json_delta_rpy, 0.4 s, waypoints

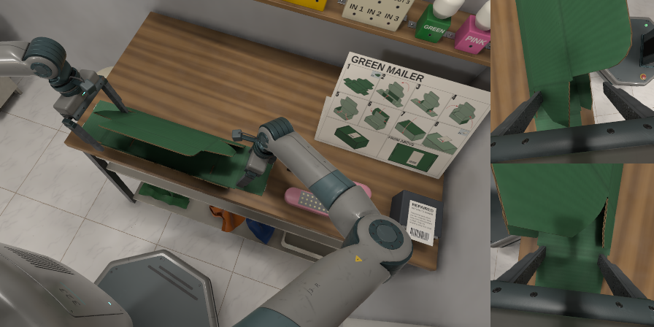R 596 -75 737, -5 23 -97, 98 22 0, 109. L 450 304 840, 4 -28 -96, -98 -20 2, 128. Base. Camera 229 -240 1659, 37 17 -91, 52 -85 5

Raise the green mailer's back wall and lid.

{"right": {"position": {"x": -0.8, "y": 0.3, "z": -14.6}, "rotation": {"roll": 0.2, "pitch": 0.1, "yaw": -0.6}}, "left": {"position": {"x": 122.7, "y": 23.8, "z": 84.6}, "rotation": {"roll": 4.1, "pitch": 1.1, "yaw": -0.1}}, "base": {"forward": 0.0, "left": 0.1, "turn_left": 0.0}}
